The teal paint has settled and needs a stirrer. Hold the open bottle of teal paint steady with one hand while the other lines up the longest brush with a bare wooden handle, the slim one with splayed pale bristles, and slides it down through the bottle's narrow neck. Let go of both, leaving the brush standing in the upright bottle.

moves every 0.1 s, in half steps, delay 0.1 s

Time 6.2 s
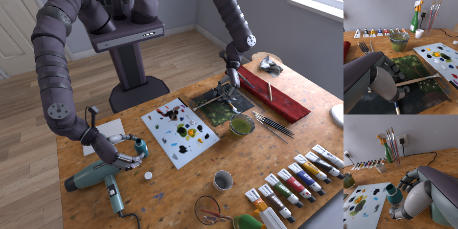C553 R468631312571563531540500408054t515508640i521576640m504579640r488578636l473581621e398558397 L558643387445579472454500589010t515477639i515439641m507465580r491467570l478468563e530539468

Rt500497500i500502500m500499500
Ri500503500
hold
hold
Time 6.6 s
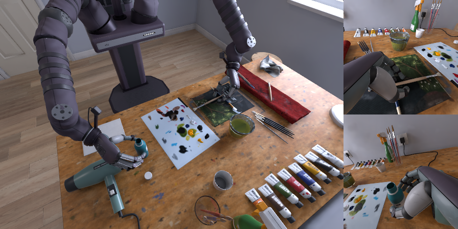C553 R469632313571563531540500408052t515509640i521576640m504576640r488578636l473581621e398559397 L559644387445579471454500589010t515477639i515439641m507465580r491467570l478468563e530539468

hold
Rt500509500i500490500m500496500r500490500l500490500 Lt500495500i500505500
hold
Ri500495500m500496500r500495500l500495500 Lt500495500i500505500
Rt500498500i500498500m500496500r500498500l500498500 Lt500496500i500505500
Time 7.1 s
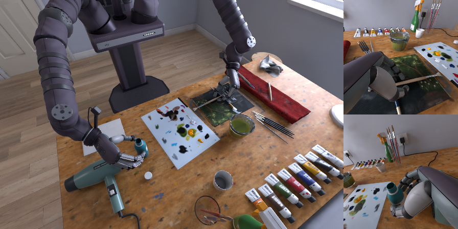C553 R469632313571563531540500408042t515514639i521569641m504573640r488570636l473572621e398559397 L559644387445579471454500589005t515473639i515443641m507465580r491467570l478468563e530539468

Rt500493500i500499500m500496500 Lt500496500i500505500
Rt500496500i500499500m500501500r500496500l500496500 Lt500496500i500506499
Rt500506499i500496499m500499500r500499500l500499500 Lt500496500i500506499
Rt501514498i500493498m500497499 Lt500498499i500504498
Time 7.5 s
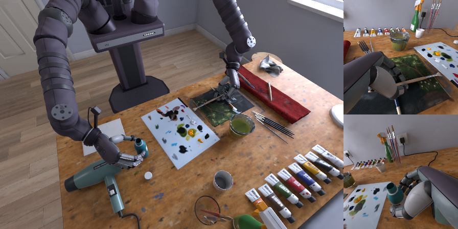C553 R469632312571563531540500408043t515510640i521568641m504569640r488568636l473571621e398559397 L559644387445579471454500589000t515469639i515448641m507465580r491467570l478468563e530539468

Rt501516498i499491498m500495499r500497500l500497500 Lt500492497i501509496m500500497r500500497l500500498
Lt501486495i502514493m500500496r500500496l500500497
Rt501514498i499489497m500496499r500495500l500495500 L498492500t501485495m500500496l500500497
Rt500513498i500487497m500495499 L498482500i503514494m500500496r500500496l500499497
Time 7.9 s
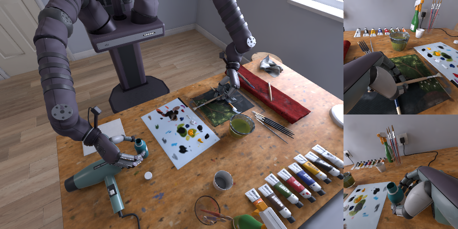C553 R469632313571563531540500408036t515517639i521567641m504568640r488564636l473567621e398559397 L559644387445579471454500589000t515468639i515450640m507465577r491467568l478468561e530539468

Rt500511499i500489498m500496500r500498500 L494464499499504494500m500500496l500499497
Rt500510499i500491498m500497500r500499500l500499500 L491448498495510487500m500500496r500499497l500499497
Rt500508499i499493498m500499500 L484430491492518477500m500500496r500499497l500499497
Rt500506499i499494498 L475420484491526471500t502489497i501512495m500500496r500499497l500499497
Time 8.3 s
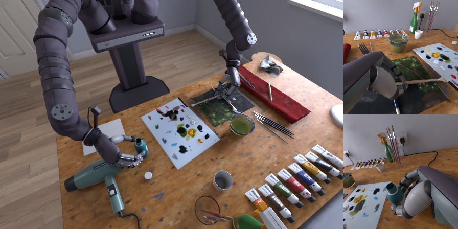C553 R469632312571563531540500408036t515516640i521566641m504566640r488561636l473564621e398559397 L558640387447580472456502590000t514467639i516450640m507464572r491467563l478467557e529535469

Rt500504500i499495499 L465412476488530468500t502493499i500508497m500499496r500499497l500499497
Rt500503500i500496499m500499500 L456410470487532464500t502495499i500506498r500499497
Rt500503500m500501500 L448408463487532464500m500499498r499499498l499499498
Rt500502500i500497499 L441410458487532464500r499498499l499499499
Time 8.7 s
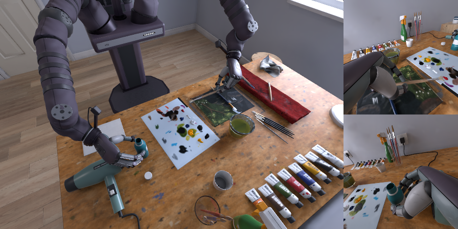C553 R469632312571563531540500408037t515514640i521566641m504567640r488561636l473563621e398559397 L554627384457587474471515595000t515468639i515450641m507464567r491465559l478466553e525524471

L434412453487532464500e448446495
Rt500502500 L430414450487532464500e446450494
Rt500503499m500499500 L423416445487532464500e444454492
Rt500505499i500496499 L418418442487532464500e446460492
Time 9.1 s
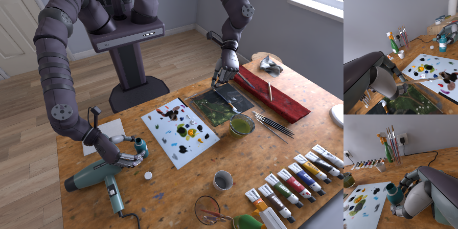C553 R469632312571563531540500408038t515514640i521566641m504568640r488561636l473563621e398559397 L545613376472592474493526596000t515468639i515450641m507463566r490464558l477465552e517514471

L415422439487532464500e443466490
Rt501506500i499495499m500499500 L411426435487532464500e443472486
Ri499495499 L410428433485532464500e440476483
Rt500505500 L406430432485532464500e439482481
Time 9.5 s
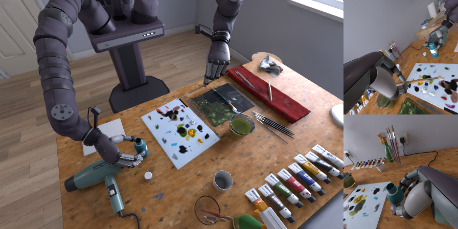C553 R469632312571563531540500408037t515514639i521566641m504567640r488561636l473563621e398559397 L532600365486595471517531593000t515468639i515450641m507463566r490464558l477465552e508507470

Rt500503500i500496499 L404436431485532464500
Rt500502500 L401440429487532464500
Ri500497499m500500499 L401444429487532464500
Rm500501500 L403448429487530464500
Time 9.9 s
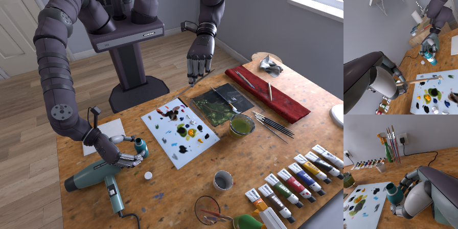C553 R469632312571563531540500408037t515514640i521566641m504567641r488561636l473563621e398559397 L517589353500593464541533585000t515468639i515450641m507463566r490464558l477465552e498504467

Rt500502499 L403452429485530464500
Rt500503499m500499500 L403458429485532464500t502493498i501507497
Rt500504499i500496499 L406462430485532464500
Rt500507500i499495499 L406470434485532464500t501491497i501508496
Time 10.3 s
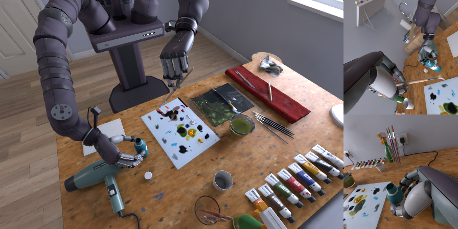C553 R469632312571563531540500408038t515514639i521566641m504567640r488561636l473563621e398559397 L501581340512589456561528574000t515468639i515450641m507463566r490464558l477465552e488505462

Rt500508500i499494499m500499500 L409476436485532464500t501489497i501510496e438540461
Rm500498500r500499500l500499500 L413480439485532464500t501488496i501511495m500499500r500500499
Rt500505500m500499500 L418486440485532464500t502487496i502513494
Rt500504500i500495499 L423494445485530464500t502486496i503515494
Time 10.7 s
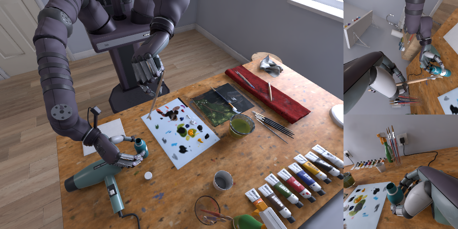C553 R469632312571563531540500408036t515515640i521566641m504567641r488561636l473563621e398559397 L486577328521582447579519559000t515468639i515450640m507463566r490464558l477465552e478511456

Rt500503499 L430500450485530464500
Rt500503499i500496499 L439504458488528468500
L451506466489522474500t500488496i501512494
Rt500502500i500497499 L465508476493514485500i501512494
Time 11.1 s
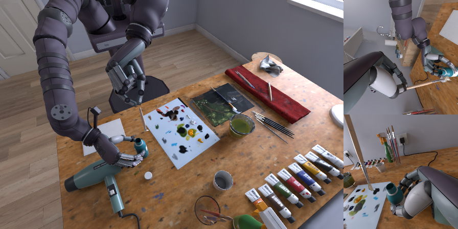C553 R469632312571563531540500408037t515514640i521566641m504567641r488560636l473562621e398559397 L474576319526573436590505543000t516464638i517454639m507462566r490464557l477465552e470519451

Rm500501500 L477506486t499499501i499501501m499503514r501504513l501504510
hold
L498500500500500498500t500498501m500501510
Rm500499500 Lt501497499i501504498r500500502l500500502
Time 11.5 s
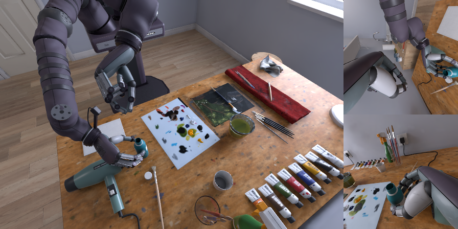C553 R469632312571563531540500408038t515513640i521566641m504567641r488560636l473562621e398559397 L470577315527569433593500537000t515465639i515453640m507465574r491467565l478468558e468525448

Rt500504500 Lt501496499i501505498m500499497r500500497l500499498
Lm500500496r500500496l500499497
Lm500500496r500500496l500499497
Rt500503500 Lm500500497r500499497l500499498
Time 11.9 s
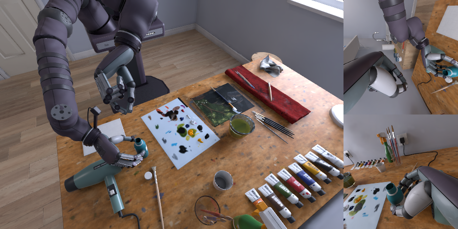C553 R469632312571563531540500408037t515514640i521566641m504567641r488560636l473562621e398559397 L470577315528569433593499537000t515465640i516454641m507465577r491468567l478468560e467525448

Lt512494499i499495502m500500502r500500499
Lt540474491i497453504m498495536r500506515l500502505
Lt553455475i500413490m496449569r497483558l498500531
Lt540443459i509410474m498380544r493420570l488462559
